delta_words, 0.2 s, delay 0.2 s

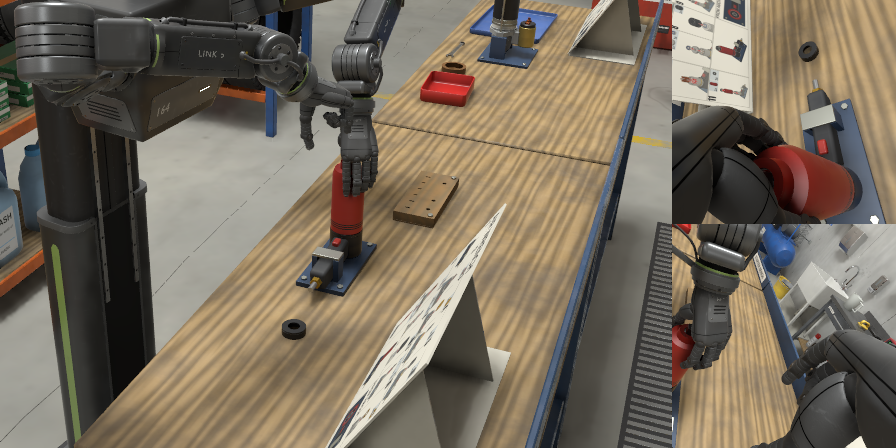R 11 595 1344, 11 99 13, 82 -16 55, 38, tips 12 5 105, 13 73 106, 6 36 62, -8 34 55, -18 33 50. L 49 756 1523, -2 96 26, -10 -26 96, 55, tips 14 -7 105, 18 -75 105, 3 -75 105, -11 -69 102, -24 -70 92. Base. Camera 920, 2 49 87, 100 -4 0

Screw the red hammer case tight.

R right 0 open 1t500500500i500500500m500500500r500500499l500500499 L right 1 down 1 away 1 cw 55 close 15t500471495i499518499m501512498r500500500 B500500500
